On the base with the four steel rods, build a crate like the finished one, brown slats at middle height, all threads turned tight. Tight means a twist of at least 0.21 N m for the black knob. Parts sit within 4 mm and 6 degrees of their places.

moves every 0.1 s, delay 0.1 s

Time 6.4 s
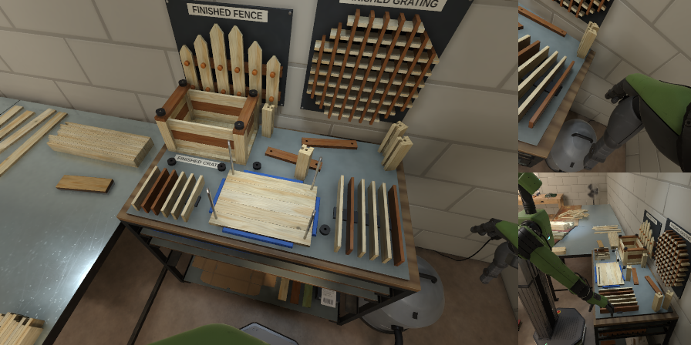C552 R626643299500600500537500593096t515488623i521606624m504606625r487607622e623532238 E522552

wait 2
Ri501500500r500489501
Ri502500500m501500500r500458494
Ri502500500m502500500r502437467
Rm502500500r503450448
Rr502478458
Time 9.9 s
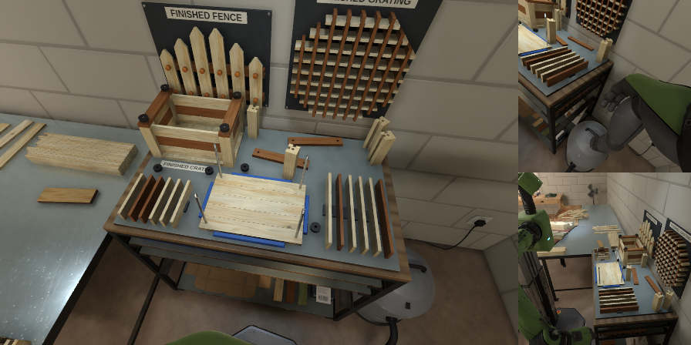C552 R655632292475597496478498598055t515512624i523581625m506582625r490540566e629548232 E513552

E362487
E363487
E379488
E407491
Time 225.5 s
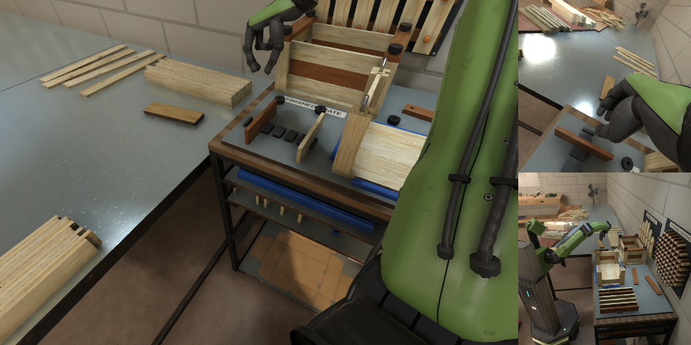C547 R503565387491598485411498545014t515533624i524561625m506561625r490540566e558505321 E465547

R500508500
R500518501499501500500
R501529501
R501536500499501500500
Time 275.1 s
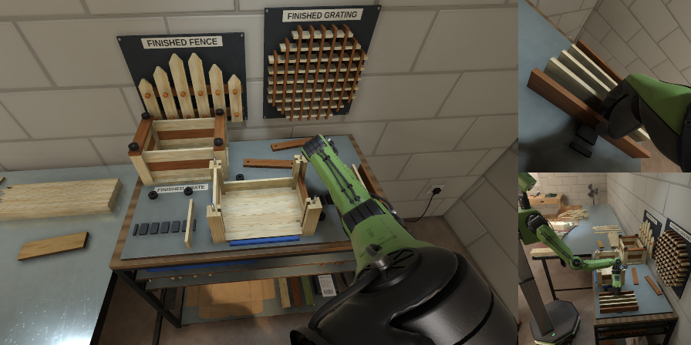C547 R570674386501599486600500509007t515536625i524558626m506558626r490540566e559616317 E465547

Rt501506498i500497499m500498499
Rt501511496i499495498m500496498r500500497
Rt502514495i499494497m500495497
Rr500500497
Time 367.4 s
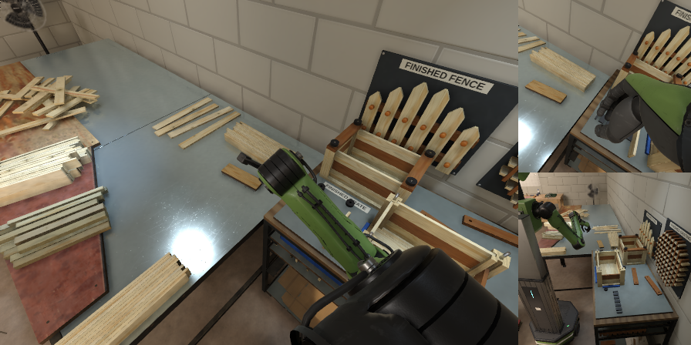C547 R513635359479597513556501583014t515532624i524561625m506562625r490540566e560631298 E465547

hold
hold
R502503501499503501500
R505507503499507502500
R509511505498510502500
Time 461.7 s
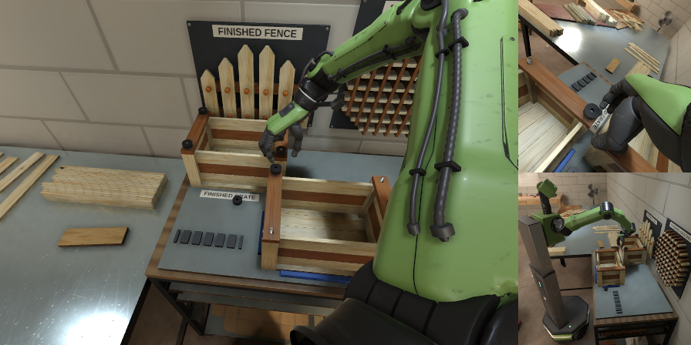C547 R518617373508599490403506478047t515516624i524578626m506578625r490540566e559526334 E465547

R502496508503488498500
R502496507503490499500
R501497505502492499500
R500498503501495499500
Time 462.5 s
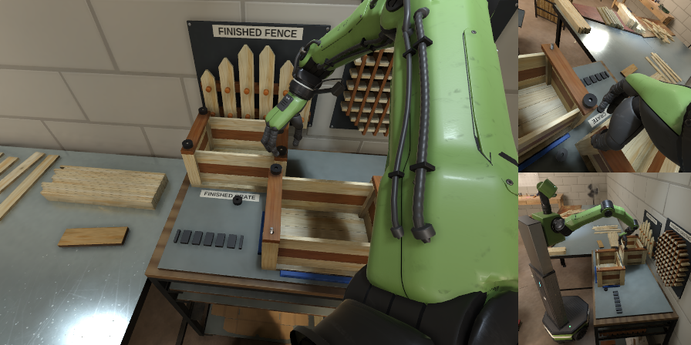C547 R519615378513599497409510459047t515516624i524578626m506578625r490540566e553526336 E465547

Rt516508501i501510500m500505501r500500501
Rt541527494i502528497m500521503r500499516
Rt552549478i502548484m499544498r497525547
Rt536563461i502552473m498558484r493577547
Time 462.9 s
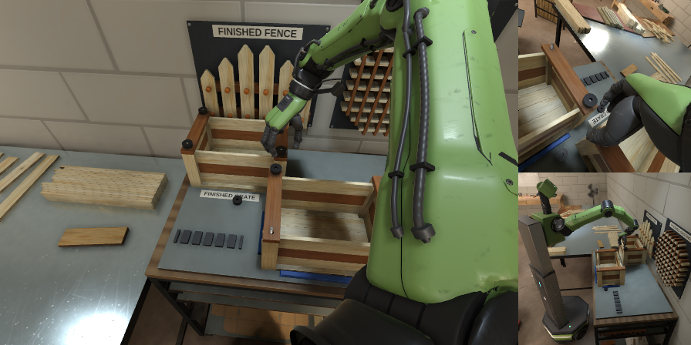C547 R519615378513599497409510459049t545531623i525597625m506592628r490538577e553526336 E465547

Rt498565455i501533479m498547480r493598517
Rt485543468i500512490m499526484r496575487
Rt490518486i500506494m500511491r499531482
Rt497503498i501500500m500498502r500508493
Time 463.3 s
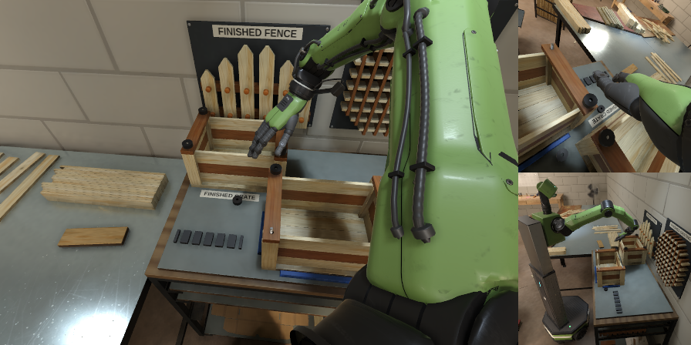C547 R519615378513599497409510459026t559601575i526638602m504647609r483637606e553526336 E465547

Rt497492510i502492508m500450520r501478513
Rt489485517i502476519m501402499r505424512
Rt479480516i501473518m501405457r507401473
Rt479483512m500445441r505429440
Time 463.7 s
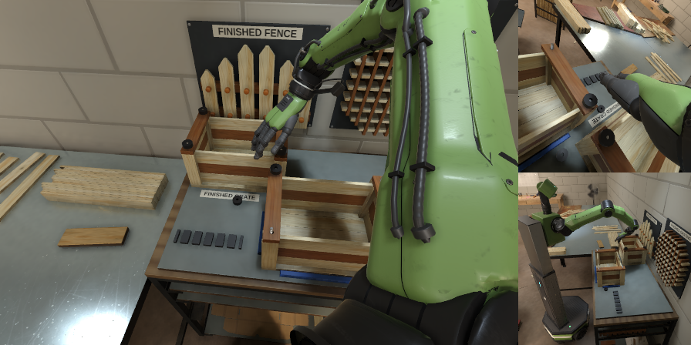C547 R519615378513599497409510459000t551592589i529625613m506570620r486586621e553526336 E465547

Rt485493502m500486462
Rt494498499i500496502m500499488
Rt499498500i500498501m500500494r500501494
R500501500m500501495
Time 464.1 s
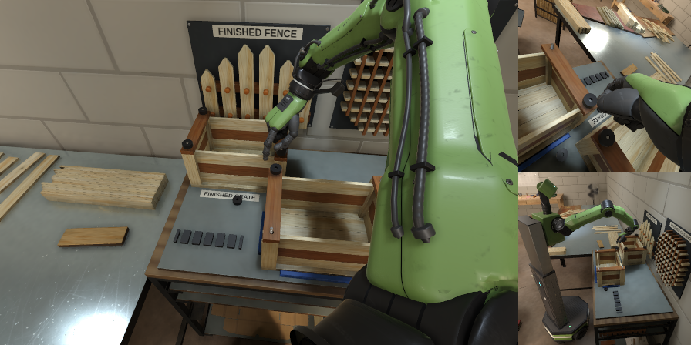C547 R519615378513599497409510459000t533581593i528610621m505539568r490538560e553526336 E465547

R500507499501502500500t500497501
R501513499501505500500t500498500
R502516500501507500500
R504516501501507500500
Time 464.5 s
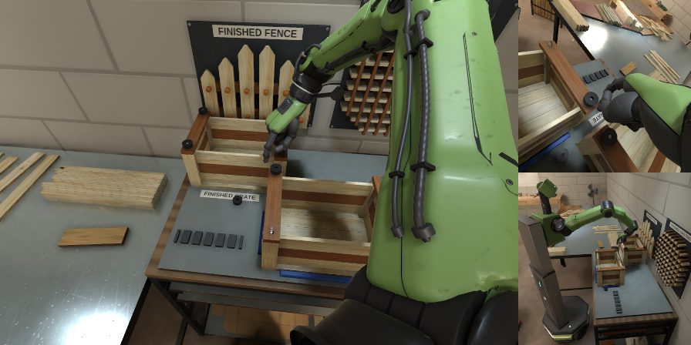C547 R520619377513599498408511463000t533578594i528610621m505540564r490538559e555527336 E465547

R508513505501506500500
R511510507501505500500
R508505505
hold
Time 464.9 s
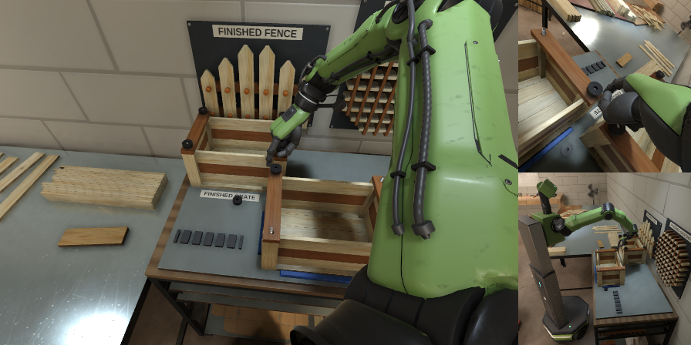C547 R523624379513599498405512471000t533578594i528610621m505540564r490538559e557530336 E465547

hold
hold
hold
R493500494500498500500
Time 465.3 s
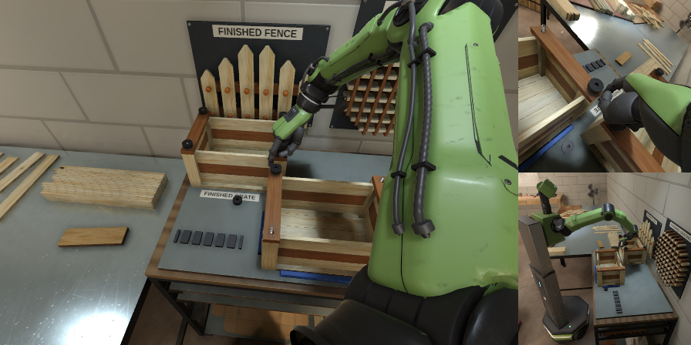C547 R524624379513599498405512471000t533578594i528610621m505540564r490538559e557530337 E465547

R487500487499495500500
R490500485498489500500
R497500487498486501500
R503500497499494501500
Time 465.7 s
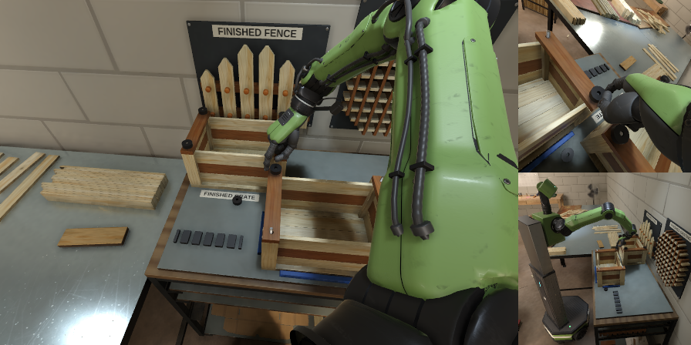C547 R520624375513599498409511461000t533578594i528610621m505540564r490538559e554529337 E465547

R506500507500504500500
R509500511501507500500
R512500512501505500500i500498501
R514500510500500500500
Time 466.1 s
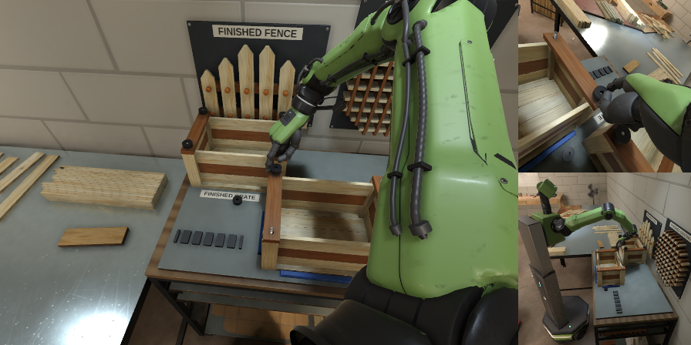C547 R523624377512599498408511463000t533578594i528614619m505540564r490538559e556530337 E465547

R516500506499496500500i501495502
R514501501498492501500i502494503
R511501496498488501500i503493503
R504502491497486501500i503496502
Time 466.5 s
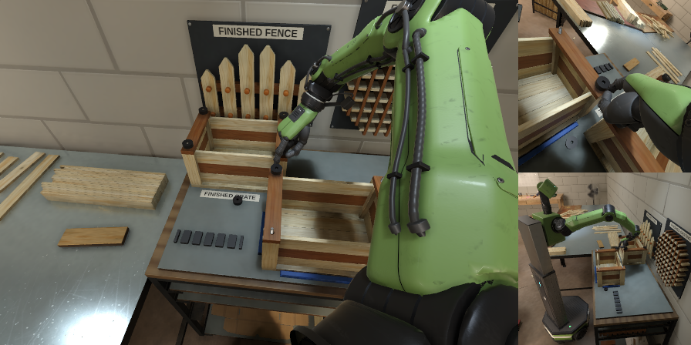C547 R528624379512599498410510458000t533578594i525609622m505540564r490538559e557533337 E465547

R497501488497486500500i504498500
R491501489498490500500i503499500
R487500490499494500500i503501500
R485500491500500500500i501504499
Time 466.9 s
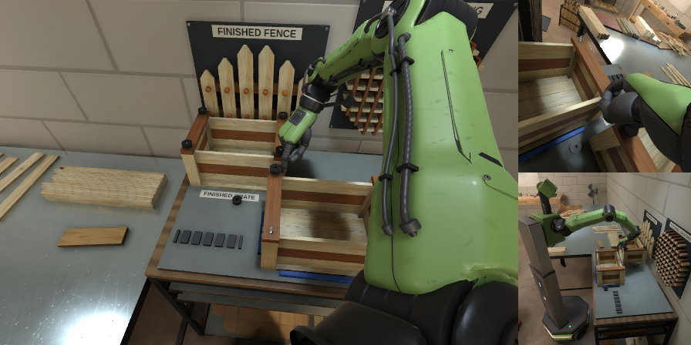C547 R527625375511599496418507443000t533578594i530600624m505540564r490538559e553533339 E465547

R484499493501505499500i501506498
R485498498502510499500i499508497
R488498504503513499500i497509497
R494499509503514499500i495508497
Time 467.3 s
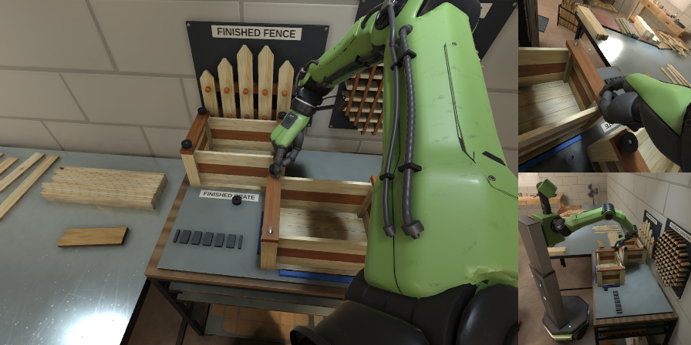C547 R522624373512599497414509449000t533578594i535607622m505540564r490538559e553530338 E465547

R501499512502513499500i495505498
R508499512501509500500i496502499
R512499511501505500500i496501500
R513500508500501500500i497497501
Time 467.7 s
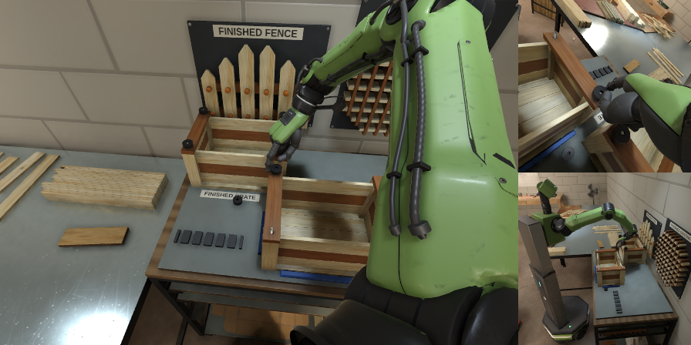C547 R523624377513599498408511463000t533578594i528616618m505540564r490538559e556530337 E465547

R514501506500496500500i499495502
R513501502499491501500i500494503
R510502497498488501500i501494503
R504502491497487501500i503497502
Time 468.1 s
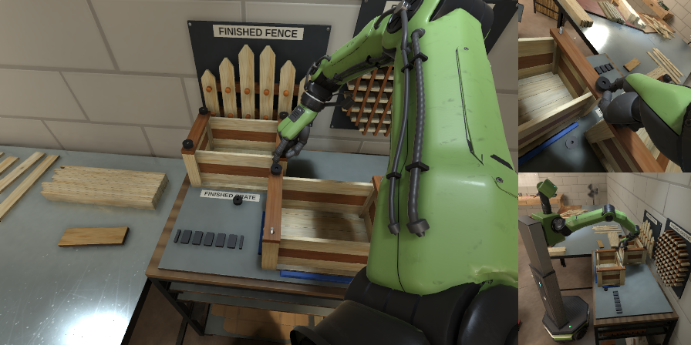C547 R529624379512599498410510457000t533578594i522613620m505540564r490538559e556533337 E465547

R498502487497487501500i505498501
R491501486497489500500i506502500
R486500487498493500500i505503499
R484500489500499500500i506509497
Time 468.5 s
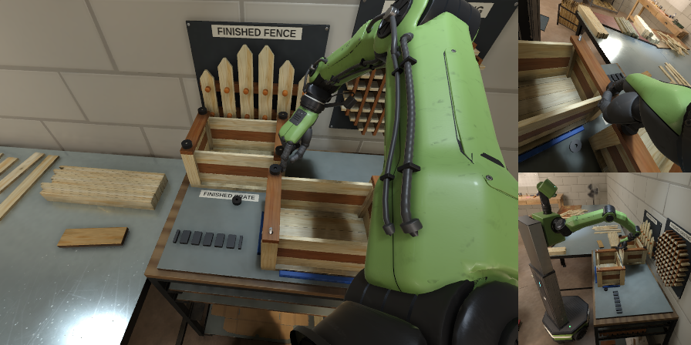C547 R527625375511599496418507443000t533578594i527600625m505540564r490538559e552533339 E465547

R482499493501504499500i503512496
R484498498502509498500i502511496
R487498503503513499500
R495498508503514500500i498503498
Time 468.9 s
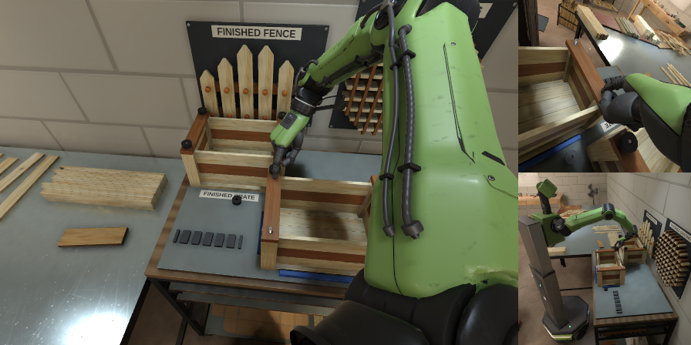C547 R522625373512599497415509447000t533578594i535611621m505540564r490538559e552530338 E465547

R502499510502512500500i496500500
R508499511501508500500i497498501
R511500510500505500500i497498501
R513500509500500500500i497496502
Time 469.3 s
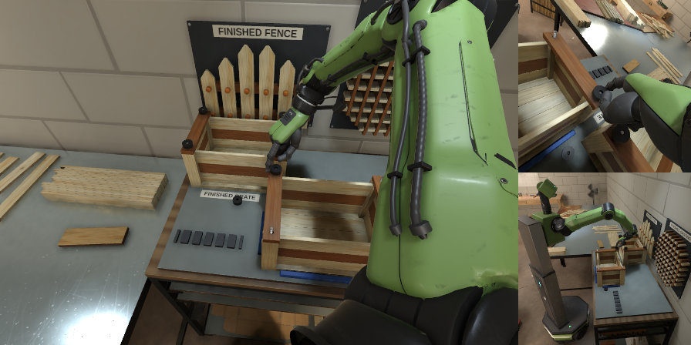C547 R522624377513599498408511463000t533578594i531616619m505540564r490538559e555530337 E465547

R515501506499495500500
R514501501498491501500i500491504
R511502496498488501500i501493503
R504502491497486501500i505492503
